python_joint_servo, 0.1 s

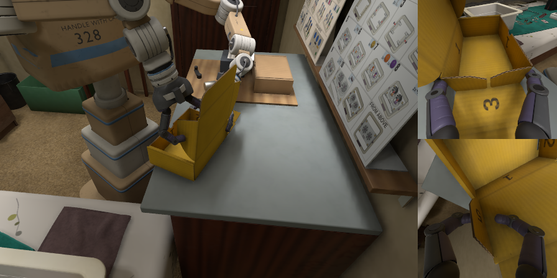R joints 107 9 -101 75 -71 0 84, 536 -95 142, 35 12 -93, 25 95 21, 30, tips 0 -26 130, 0 20 129. L joints 69 41 -92 85 -25 27 143, 444 79 41, 7 -88 -47, -100 -9 1, 126, tips 0 79 144, 0 -77 144. Torso joints 448. Base. Camera 844 -422 535, -46 58 -67, 78 62 1
right.servo_j([1.874, 0.151, -1.758, 1.300, -1.243, 0.006, 1.463])
right.gripper.move(0.030)
right.move_thumb(0.000, -0.026, 0.130)
right.move_index(0.000, 0.020, 0.129)
left.servo_j([1.210, 0.711, -1.605, 1.489, -0.430, 0.472, 2.489])
left.gripper.move(0.126)
left.move_thumb(0.000, 0.079, 0.144)
left.move_index(0.000, -0.077, 0.144)
torso.move(0.448)
base.move(0.000, 0.000, 0.000)

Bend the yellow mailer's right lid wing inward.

right.servo_j([1.883, 0.121, -1.763, 1.299, -1.255, 0.004, 1.524])
right.gripper.move(0.029)
right.move_thumb(0.000, -0.025, 0.130)
right.move_index(0.000, 0.021, 0.130)
left.servo_j([1.208, 0.711, -1.606, 1.495, -0.426, 0.460, 2.485])
left.gripper.move(0.124)
left.move_thumb(0.000, 0.042, 0.152)
left.move_index(0.000, -0.029, 0.152)
